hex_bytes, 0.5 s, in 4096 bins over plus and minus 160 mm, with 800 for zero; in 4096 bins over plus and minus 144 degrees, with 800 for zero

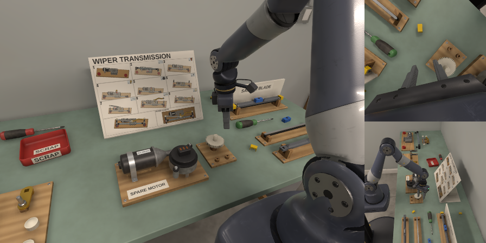R 176 399 599, 19 98 -3, -21 1 -98, 42. Base. Camera 1359, 2 56 83, 100 -4 0

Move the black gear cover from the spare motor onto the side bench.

593C8D6C47AB78CB399EA800800800
